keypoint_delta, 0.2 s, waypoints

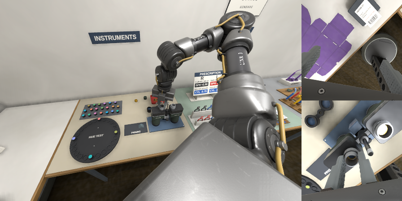R 65 425 398, 0 100 0, 94 0 -34, 24. L -613 195 -164, 0 100 0, 78 0 63, 110. Base. Head -39 44. Camera 1464, 0 69 72, 100 0 0

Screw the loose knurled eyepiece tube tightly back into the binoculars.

R500503500526499497475499502 L500500500 B500500499
